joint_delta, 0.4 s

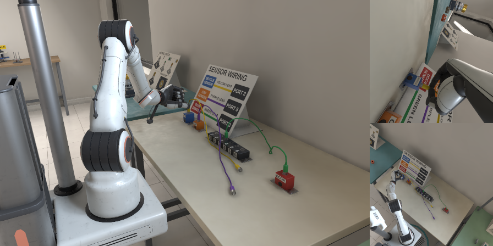R joints -61 31 107 -140 50 55, 572 536 90, 92 -20 -33, 21 98 0, 0, tips 23 56 154, 26 76 156, 9 62 98, -14 59 85, -30 56 78. Torso joints 464. Base. Camera -37 -745 529, 38 85 -35, 90 -43 -4

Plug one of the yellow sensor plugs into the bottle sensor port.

R500501500501500500505t502491501i499509501m500499506r500499508l500500507 B500500500
